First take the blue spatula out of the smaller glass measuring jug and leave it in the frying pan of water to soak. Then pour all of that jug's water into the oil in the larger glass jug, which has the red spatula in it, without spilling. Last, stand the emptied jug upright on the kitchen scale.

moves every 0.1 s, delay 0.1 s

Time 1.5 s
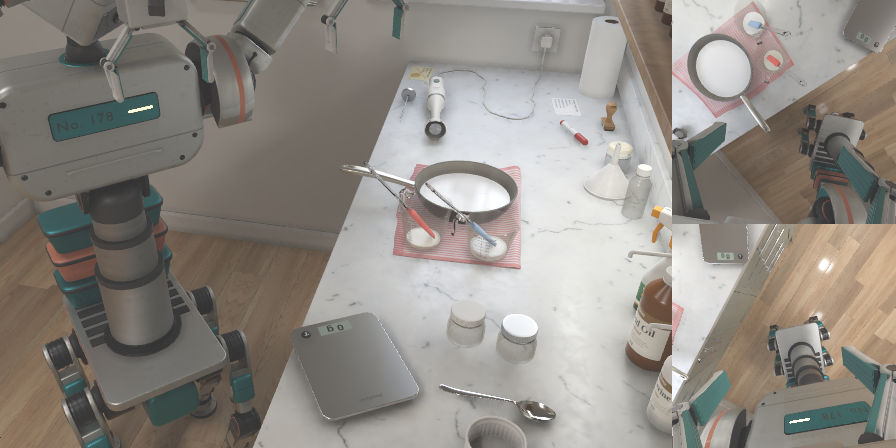C534 R425612517500600500415500447144e352573485 L512610570500600500415500447144e488578644

hold
L503502498500503501500
L508505495499507502500
L514510490499513503500
L519514487498518505500
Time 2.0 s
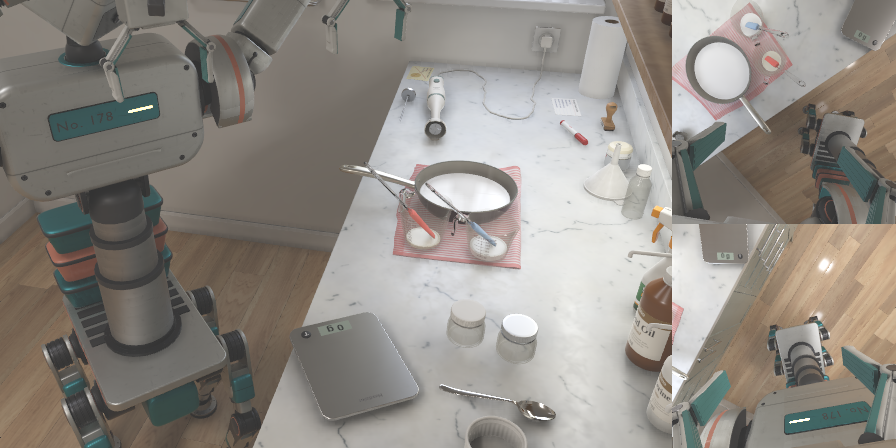C534 R425612517500600500415500447144e352573485 L513611569499600500413499451144e489578644

L523517484498522505500
L525519483497523506491
L525520483497524506500
L525521484496524506491
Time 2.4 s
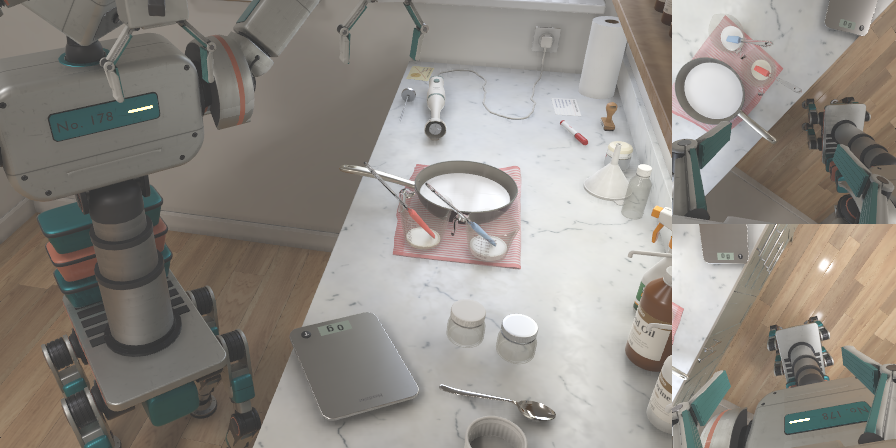C534 R425612517500600500415500447144e352573485 L520616565492600498404492472135e494580639

L525521484495524505500
L525522484495524505491
L525521484494524505500
L525522484494524505491
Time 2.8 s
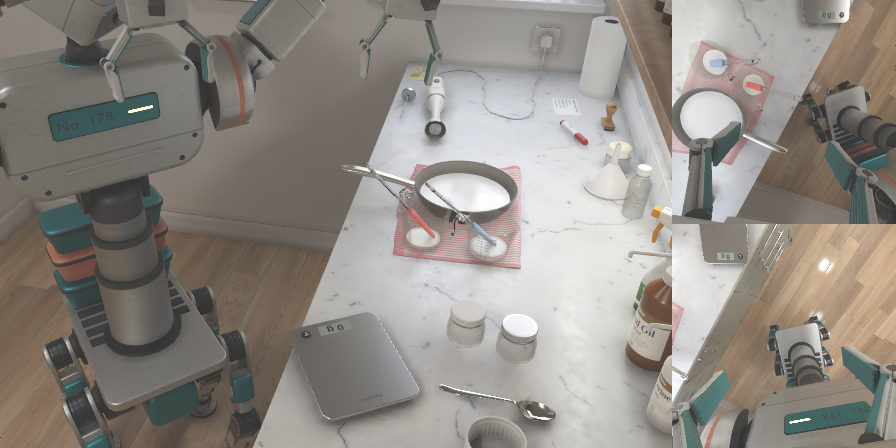C534 R425612517500600500415500447144e352573485 L528623559485599497401485499116e499583634

L524522484494524505500
L524522484493524505492
L524522484493524505500e518514478
L523522484492523505491e517514478
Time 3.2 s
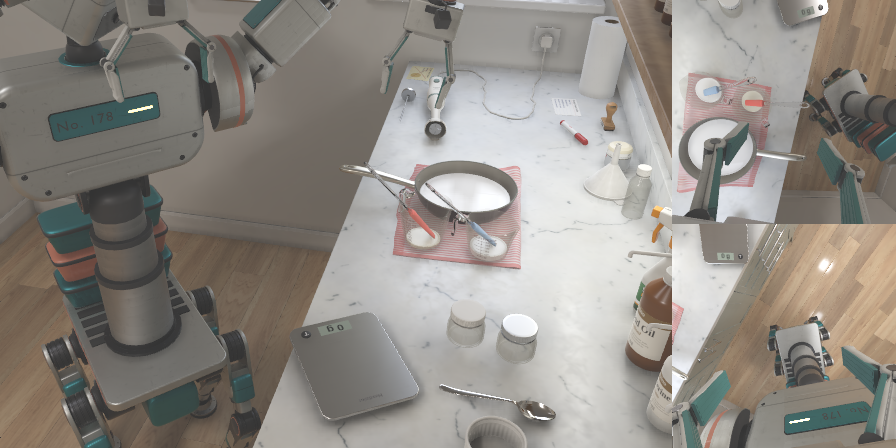C534 R425612517500600500415500447144e352573485 L536630554478597495406480526098e505586627

L523523484492523504500e516514477
L523523485492523504491e514513476
L522523485491523504500
L522523485491523504491
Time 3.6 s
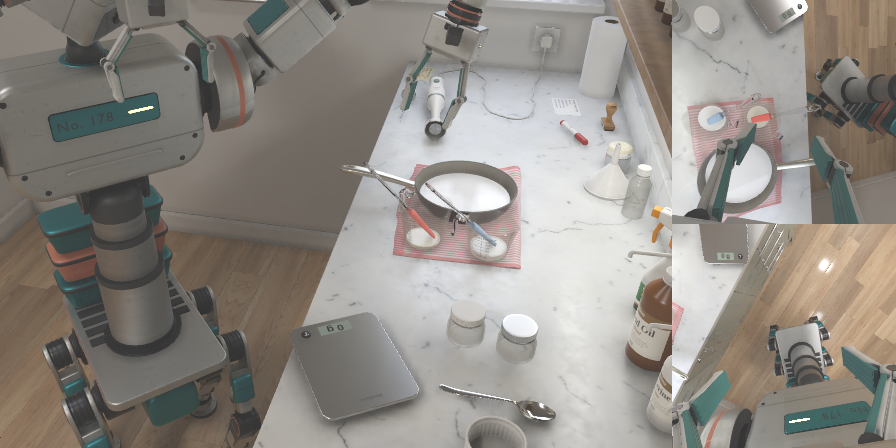C534 R425612517500600500415500447144e352573485 L543637549471596494417478551079e510590619

L521523485490523504500
L520523485490523504491
L519523485489523504500
L519524486489523504500
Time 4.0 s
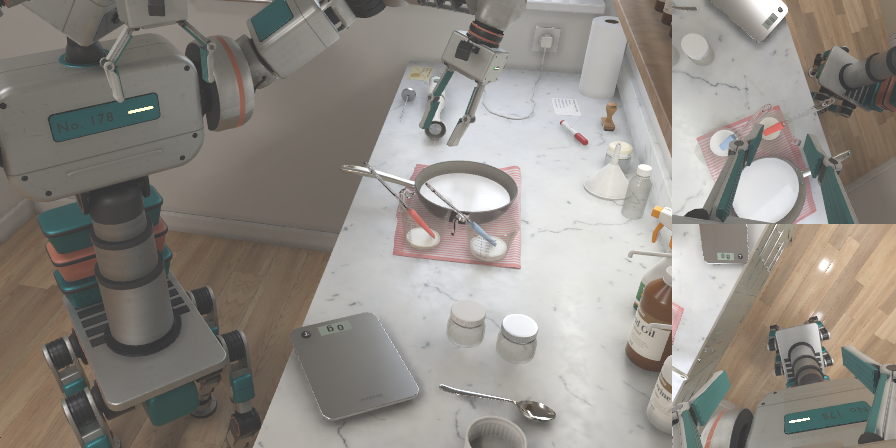C534 R425612517500600500415500447144e352573485 L549644545465593492433481572060e514594610

L518524486489522504500
L516524487488522504500
L513525487488522504500
L510525488487522504500
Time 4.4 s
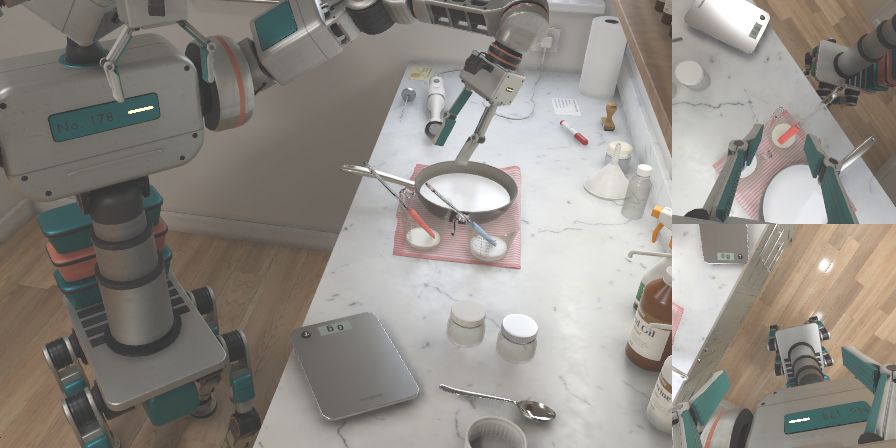C534 R425612517500600500415500447144e352573485 L555652540458590491454487588060e517600600

L506524490488520503500
L502522492489517503500
L500516495492512502500
hold
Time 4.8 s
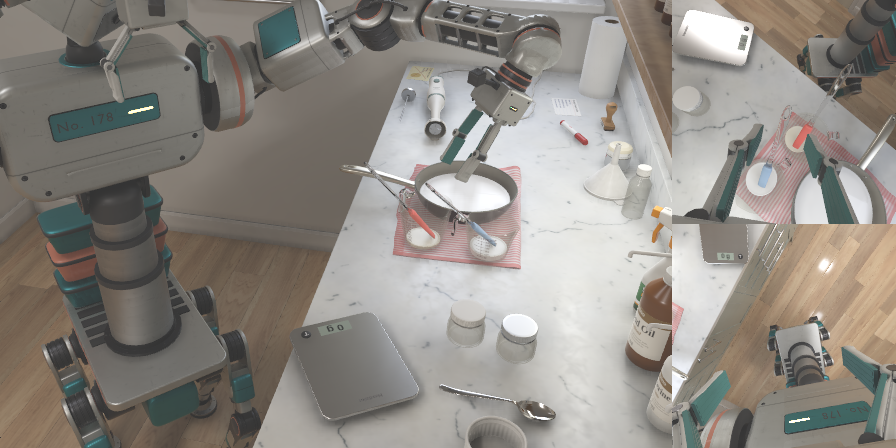C534 R426612517500600500415500447144e352573485 L557659537452587489474498597060e519606593

L500504499498503500500
hold
hold
L500500500
hold
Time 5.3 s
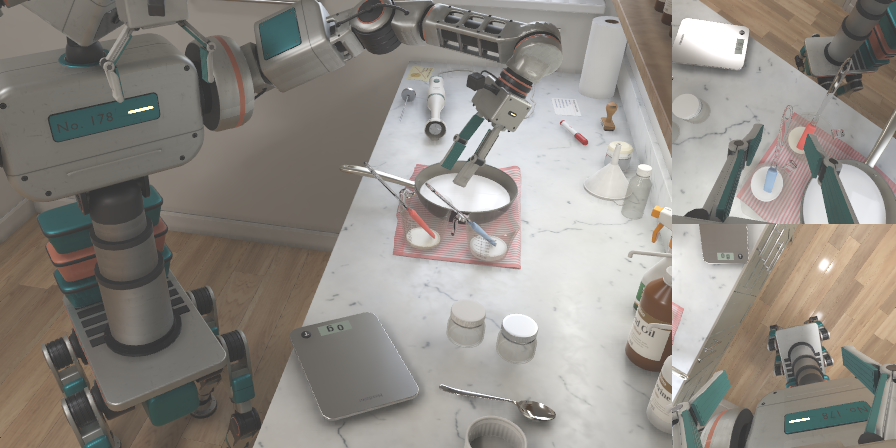C534 R425612517500600500415500447144e352573485 L557661537451587489478500598060e520608593

L497505500
L492514499
L486525498
L481533496
L481534495e506511525
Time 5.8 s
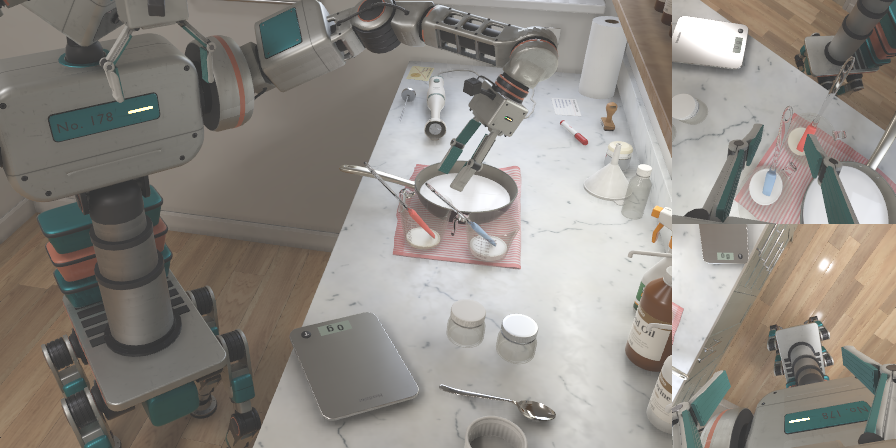C534 R425612517500600500415500447144e352573485 L555664536451587489478500598060e520608596

L483528495
L489519497
hold
L497504499
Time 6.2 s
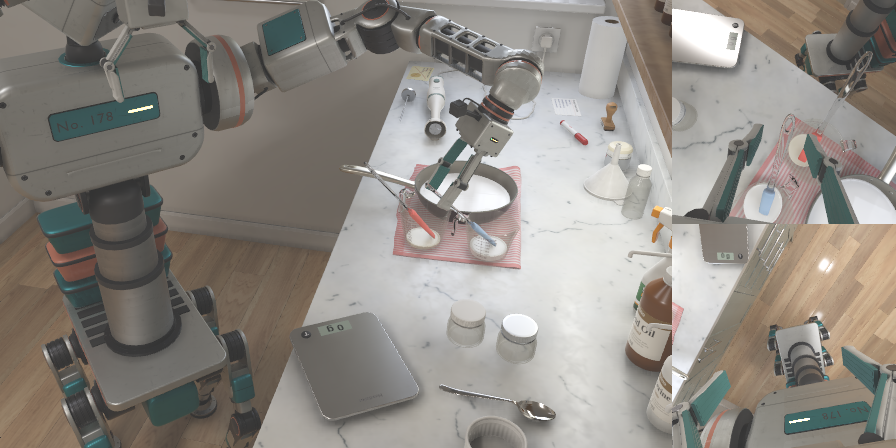C534 R425612517500600500415500447144e352573485 L549674535451587489478500598060e522611602

L499502500500500500460
L500501500500500500460
L500500500500500500460
L500500500500500500460
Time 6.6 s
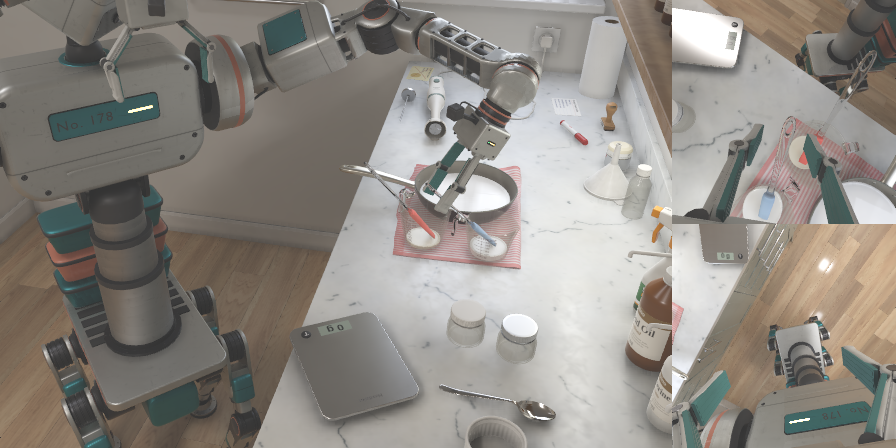C534 R425612517500600500415500447144e352573485 L549675535451587489478500598053e522611603

L500500500500500500471
hold
hold
hold
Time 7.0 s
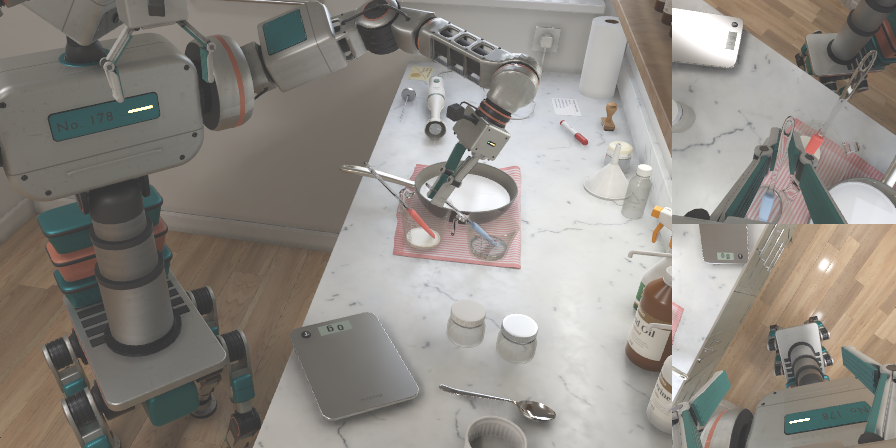C534 R425612517500600500415500447144e352573485 L549675535451587489478500598013e522611603

hold
hold
L500491500
L500480500
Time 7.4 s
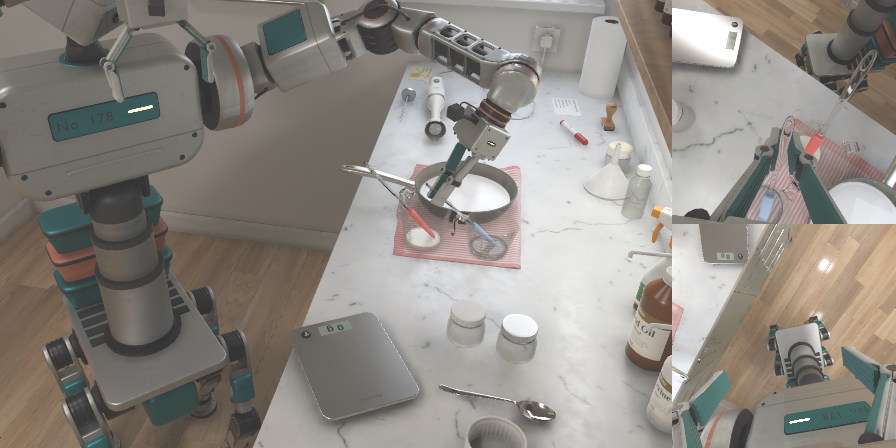C534 R425612517500600500415500447144e352573485 L549675535451587489478500598012e522611603

L500463500
L500451500
L500447500
L500452500
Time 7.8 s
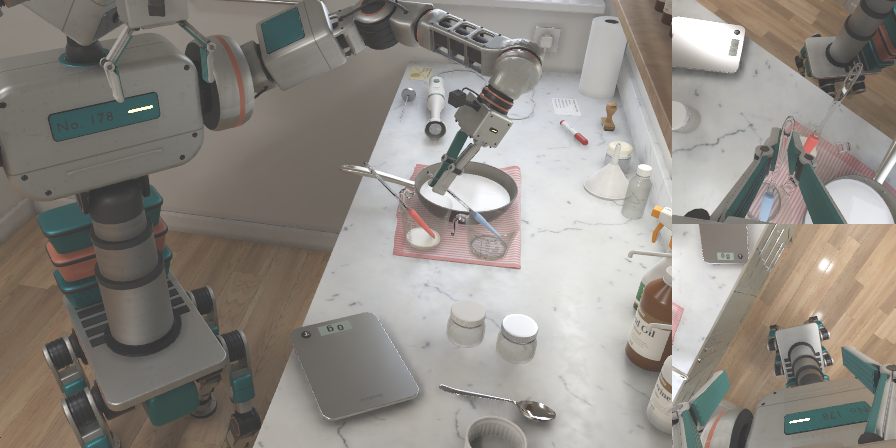C534 R425612517500600500415500447144e352573485 L549666535451587489478500598012e521607602

L499467500
hold
hold
L500498500
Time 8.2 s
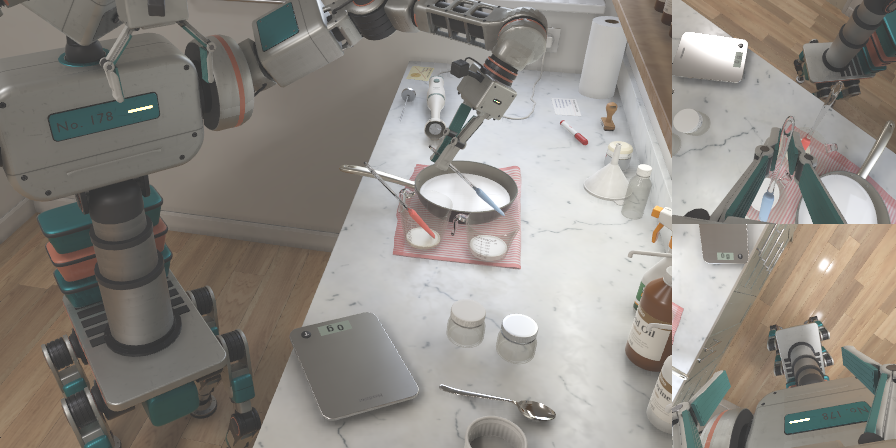C534 R425612517500600500415500447144e352573485 L549654535451587489478500598012e518602599

hold
hold
L501499507498504497500
L502499517497509495500
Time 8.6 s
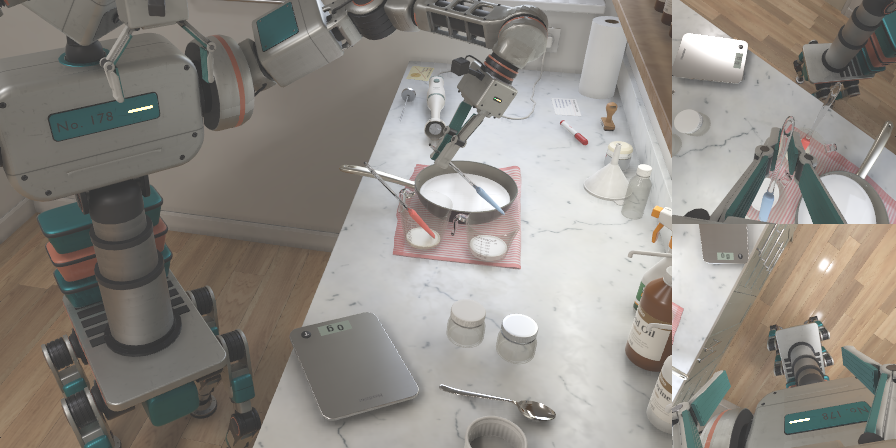C534 R425612517500600500415500447144e352573485 L549653535451587489478500598012e518602599

L503501533495514492500e500499539
L505503547494517490500
L506507558493519489500
L506510564493521489500
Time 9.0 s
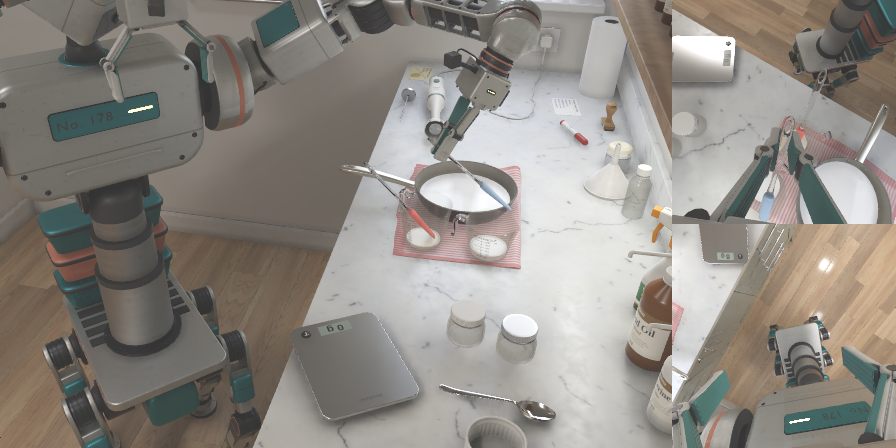C534 R425612517500600500415500447144e352573485 L549653543456589490490506599012e518601608

L505514567494522489500
L505517567495522489500
L504519563496521490500
L504520558496519491500e492532554
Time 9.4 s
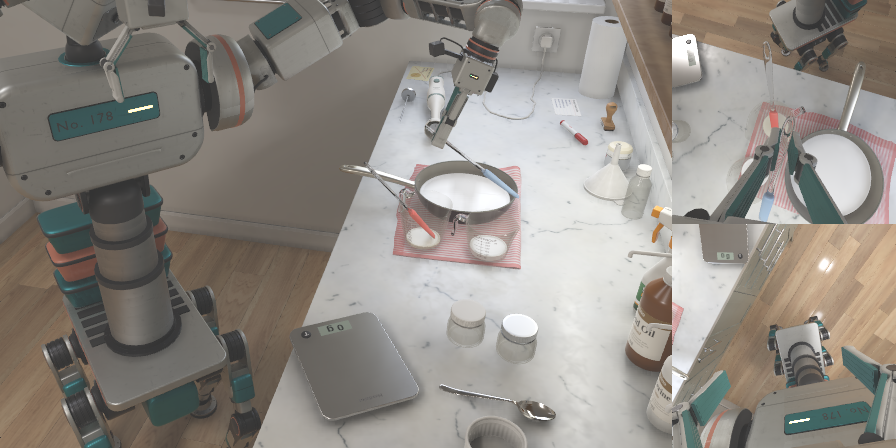C534 R425612517500600500415500447144e352573485 L552657564466594492513514598012e516605630

L504520553497518491500e492534547
L503520549498517492500e489528542
L503519546499517492500e484512536
L502521547500518492500e477495534
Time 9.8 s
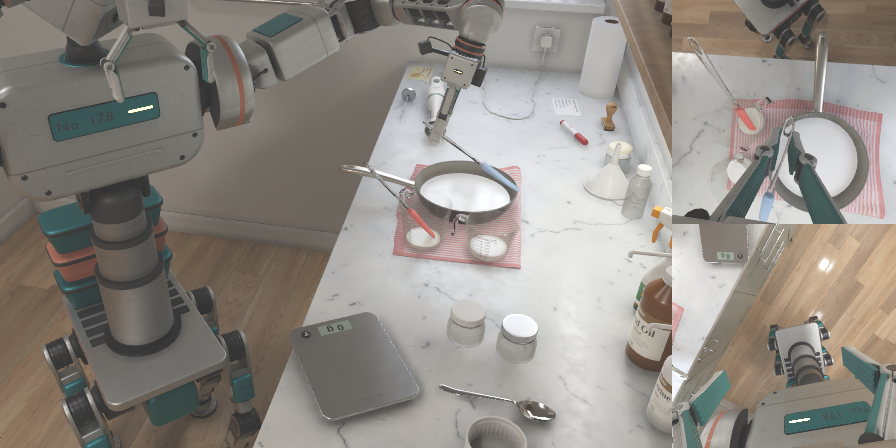C534 R426612517500600500415500447144e352573485 L553663581474596493534516593012e514616647

L502525551499519491500e470484535
L502529555499520491500e466485537
L502533557499521491500
L502537556499522490500
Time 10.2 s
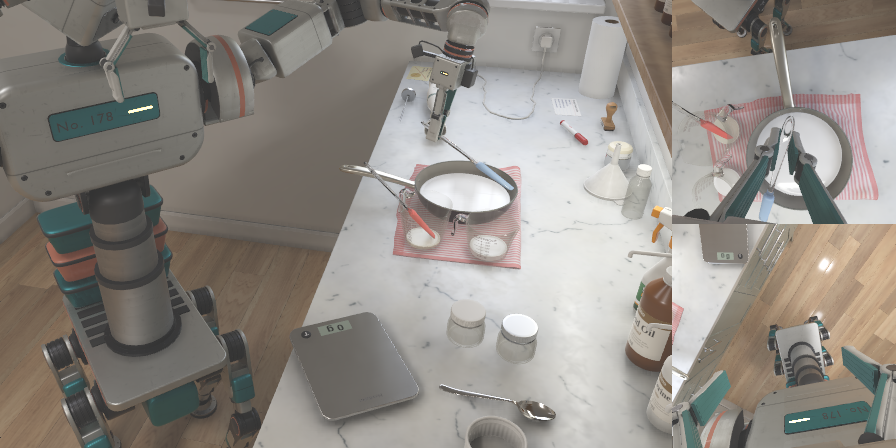C534 R425612517500600500415500447144e352573485 L554670596482598496554513583012e506613658

L501540554500523490500
L501542549500523490500
L500544544501522491500
L500543535501519492500
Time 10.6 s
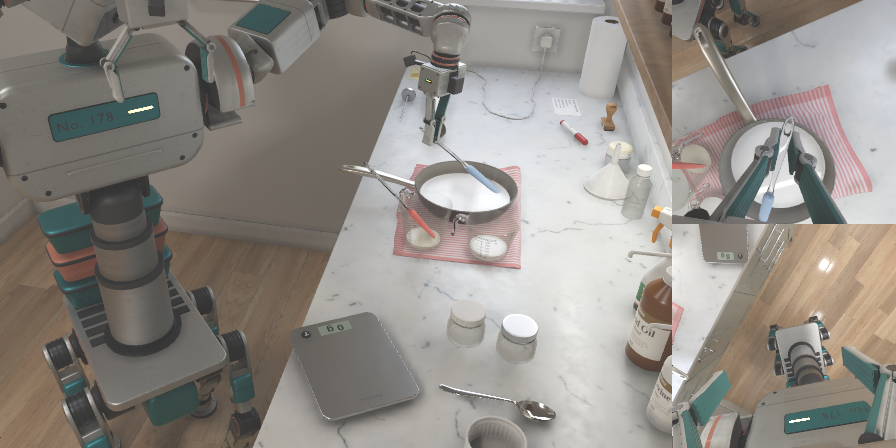C534 R425612517500600500415500447144e352573485 L555684615494600498576506565012e493612671

L500539524501514494500
L500532514501509496500
L500524507
L500516503
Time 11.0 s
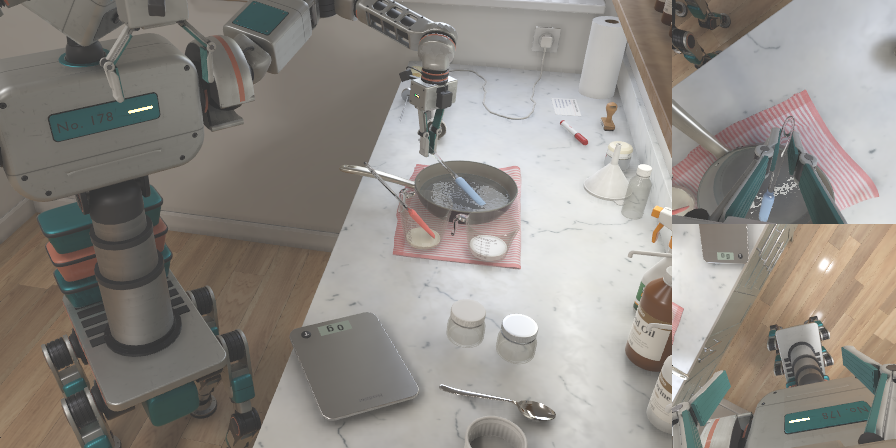C534 R425612517500600500415500447144e352573485 L555695622499600499585501553012e490613674

hold
hold
hold
hold
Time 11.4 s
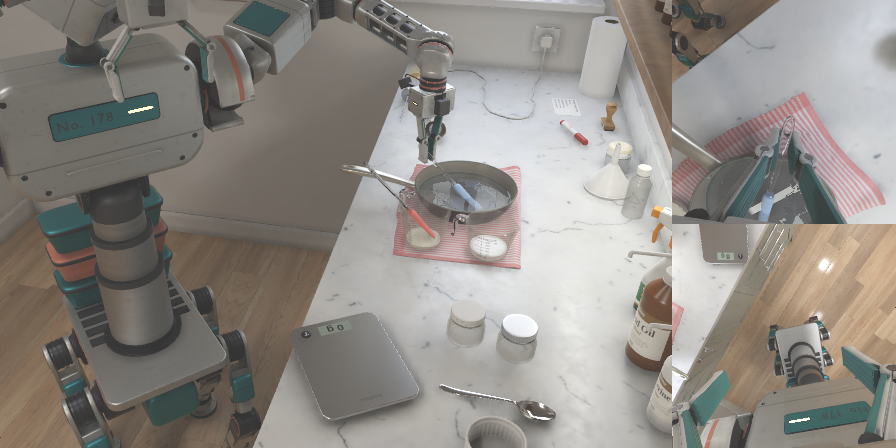C534 R425612517500600500415500447144e352573485 L555699623500600500585500552012e490614674

hold
L500500500500500500533
hold
hold
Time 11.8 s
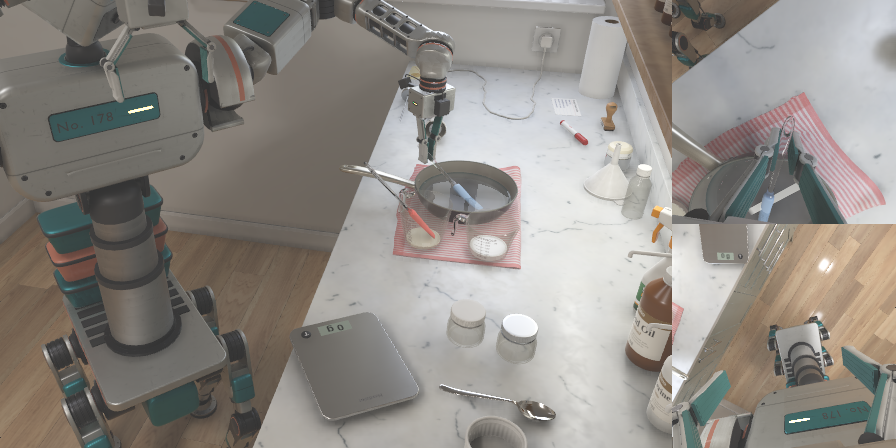C534 R425612517500600500415500447144e352573485 L555699623500600500585500552012e490614674

hold
hold
hold
hold
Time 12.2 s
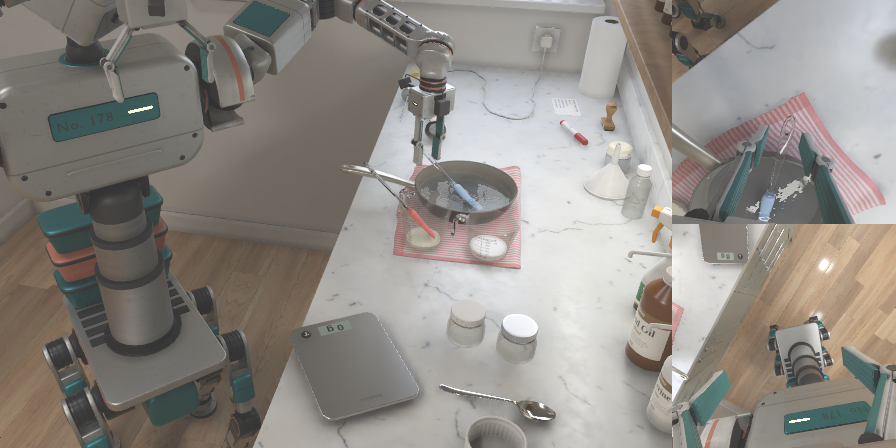C534 R425612517500600500415500447144e352573485 L555699623500600500585500552045e490614674

hold
hold
L500490500e498500502
L500478499500499500500e497497501
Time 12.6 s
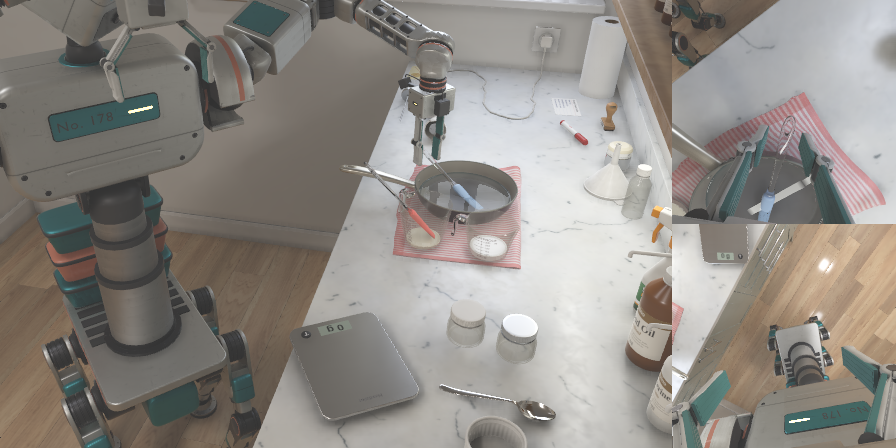C534 R425612517500600500415500447144e352573485 L555699623500600500585500552045e490614674

L502463493499497499500
L504455483499494498508
L508458467499491497500
L511468451498488497525
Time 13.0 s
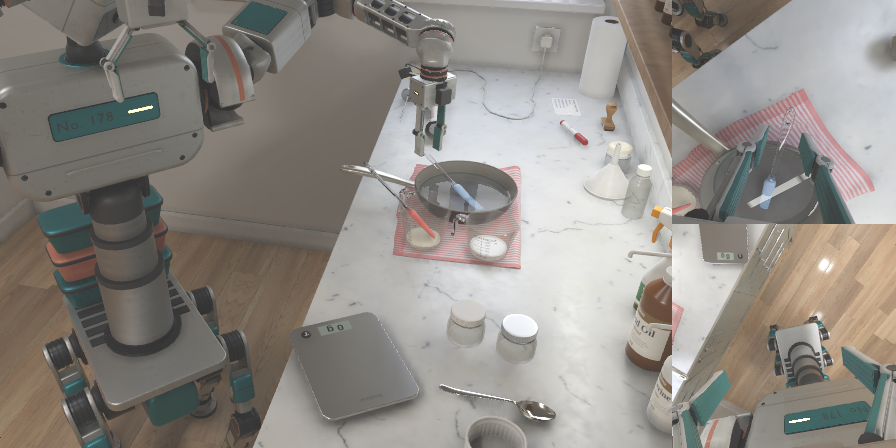C534 R425612517500600500415500447144e352573485 L555690621501600499584499554045e489612674

L514479440498487496500e532511477
L515486434497487496516e538519473
L516491432497488496500
L515493433497488496521
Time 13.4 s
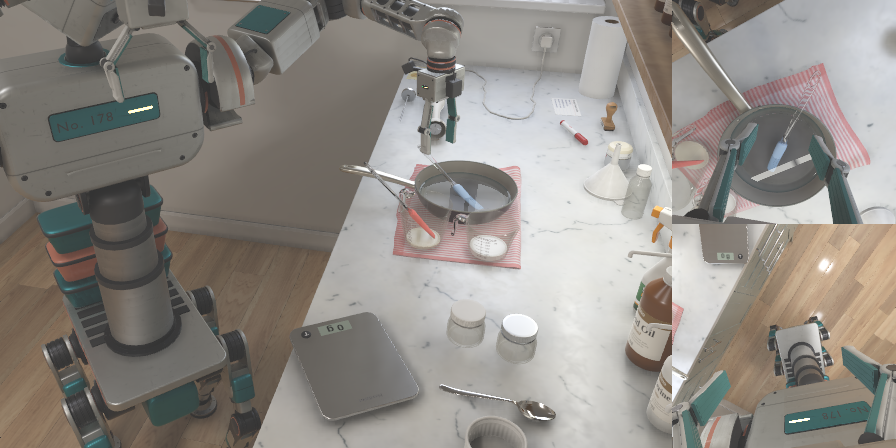C534 R425612517500600500415500447144e352573485 L559681605505600498576497565083e498614667

L514496439497489497500
L513498445497491497500e535540468
L512499451497492497517e534550466
L511500459497493497500e532568465
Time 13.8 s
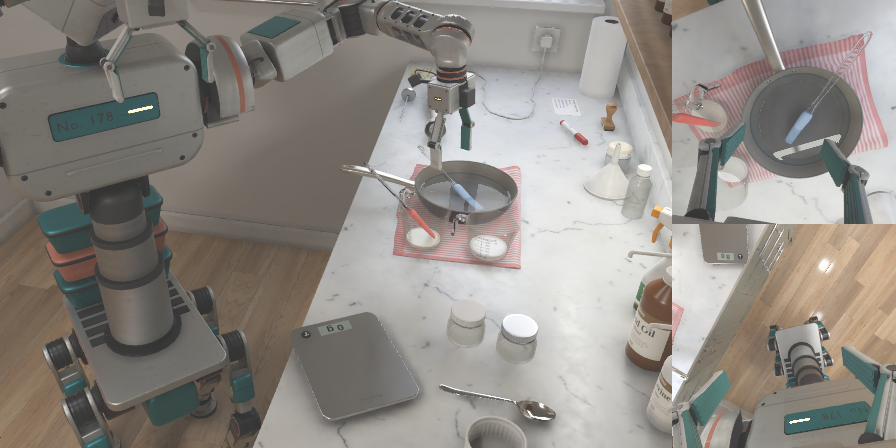C534 R425612517500600500415500447144e352573485 L564679585509600497568496574104e510623656

L509501468498493498500e527577463
L508502472497494499500e522571460
L507501472497494499500
L506501470498495499508
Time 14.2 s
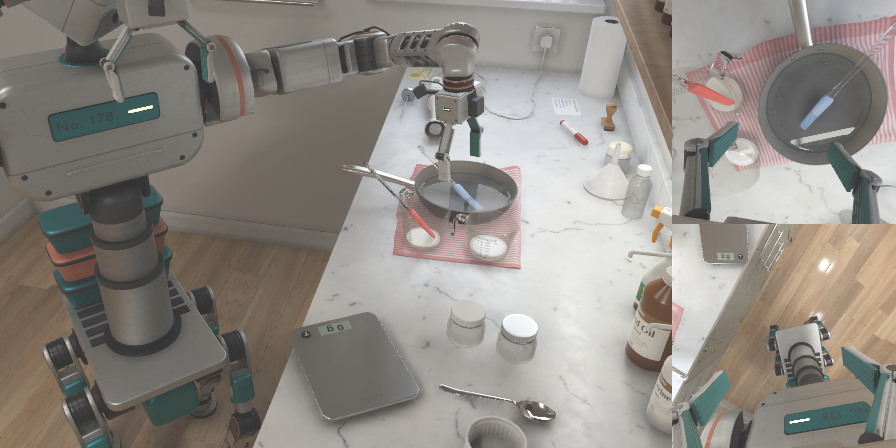C534 R426612517500600500415500447144e352573485 L567680574511599495562497578121e519645645

L508502462499494498500
L512504452498492497500e514513454
L515509442497490496500e513508452
L517514438496488496500e511505452
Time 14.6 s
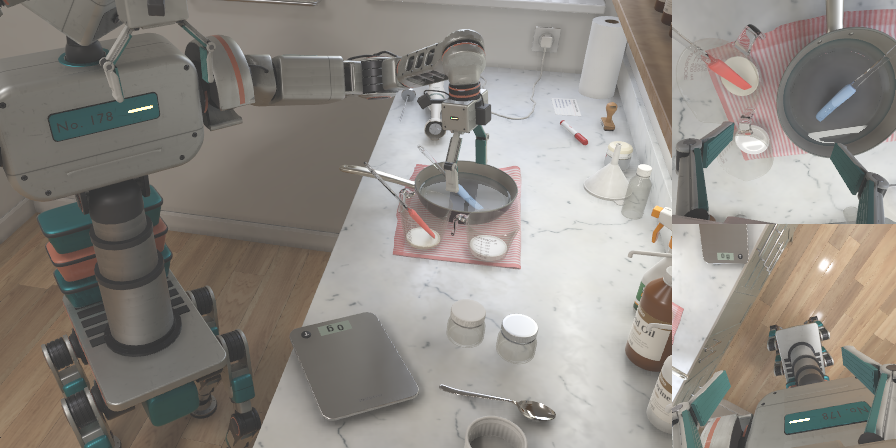C534 R425612517500600500415500447144e352573485 L569681563513599493556498583129e524654632

L516519446496488496500e508505459
L514523460496490497500e504506473
L510520475497493497500e501506487
hold
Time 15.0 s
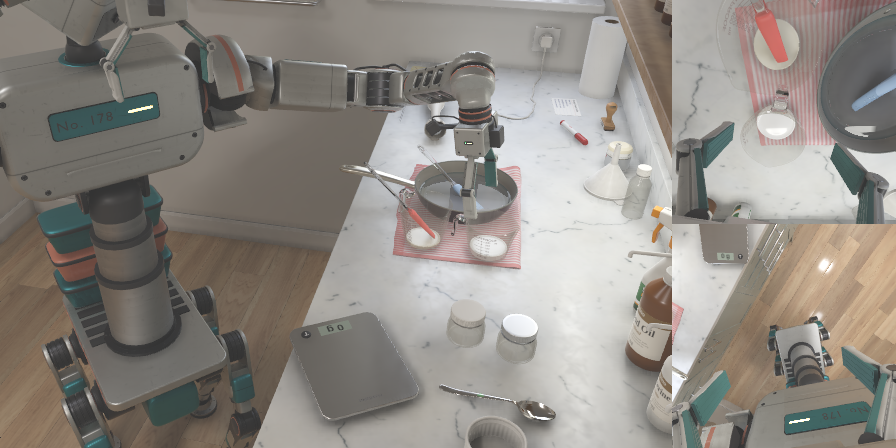C534 R425612517500600500415500447144e352573485 L574686545517598492546499589129e526655619

L502506495
hold
hold
hold
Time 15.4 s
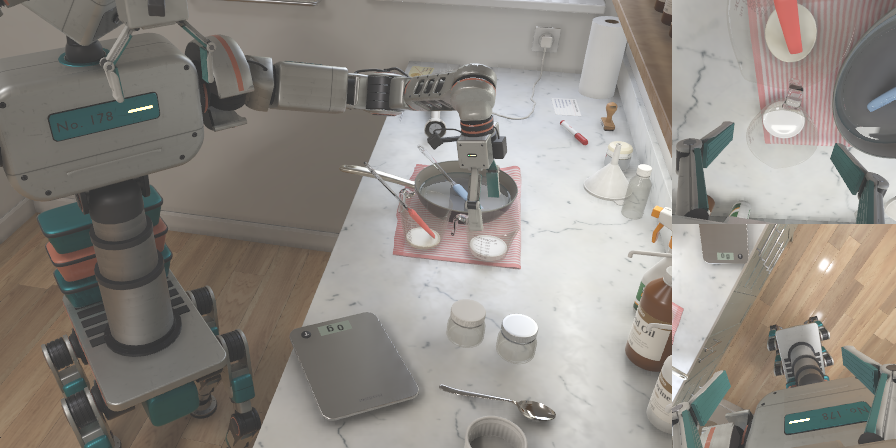C534 R425612517500600500415500447144e352573485 L575689542519598491543500590129e527656617

L503512499500501500500
L506524498e499504503
L509540496500502500500e499504504
L511548496e499503505
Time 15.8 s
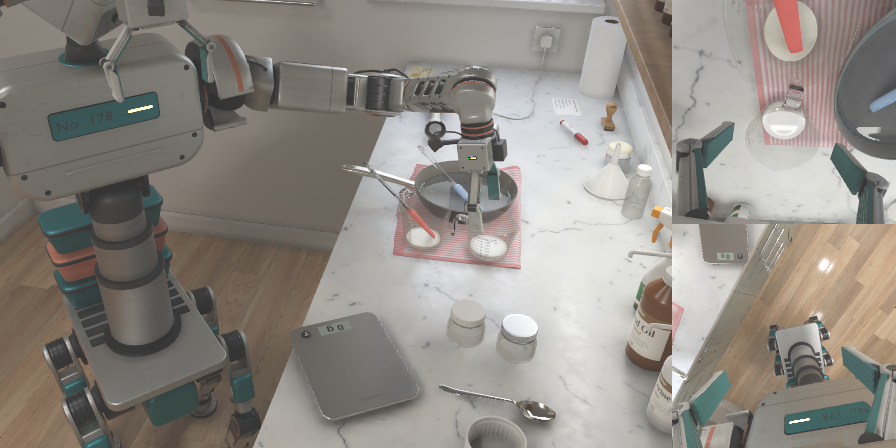C534 R425612517500600500415500447144e352573485 L576692542519598491543500590129e526657618

L509544496e499505503
L506535496
L504521498
hold
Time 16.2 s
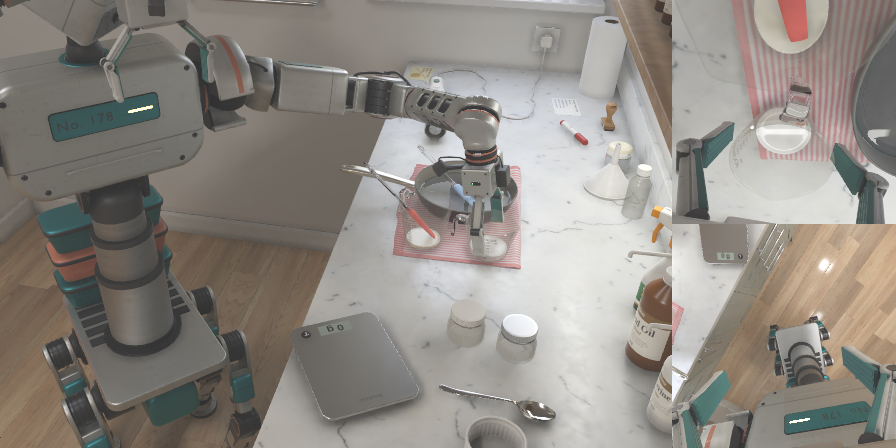C534 R425612517500600500415500447144e352573485 L579706540519598491544500590129e526659618

hold
L500501500500500500460
L500500500500500500460
L500500500500500500460
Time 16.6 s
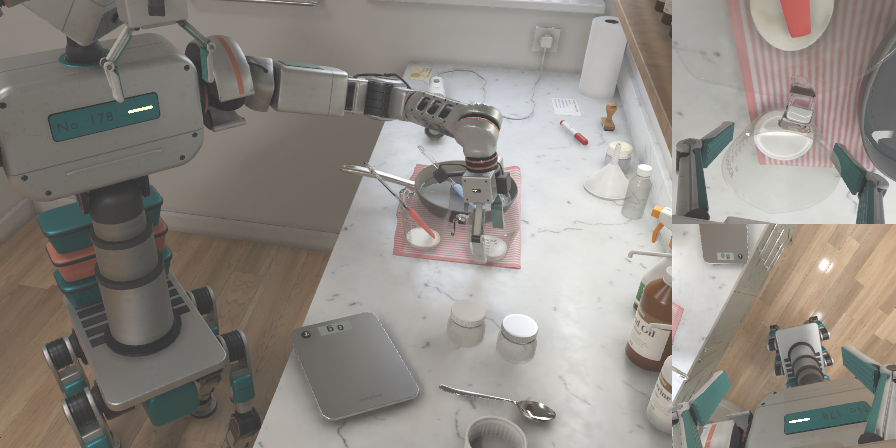C534 R425612517500600500415500447144e352573485 L579708540519598491544500590129e526659619

L500500500
L500500500500500500460
L500500500500500500490
L500499500500500500490
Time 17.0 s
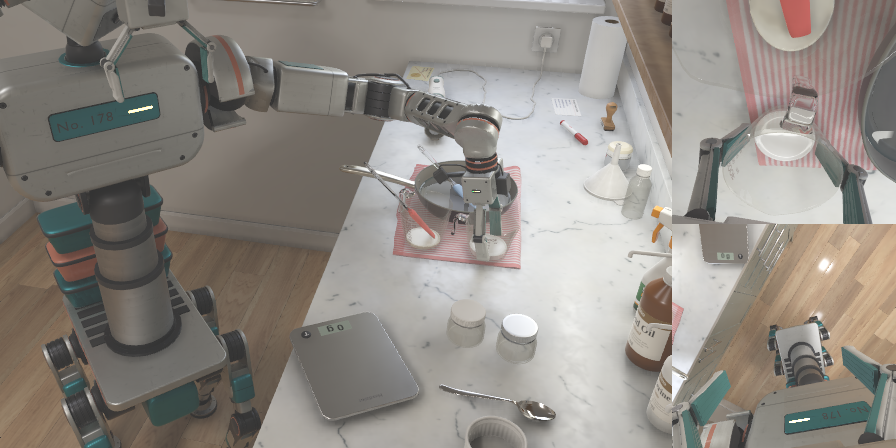C534 R426612517500600500415500447144e352573485 L579708540519598491544500590099e526659619

L500499500500500500490
hold
hold
hold
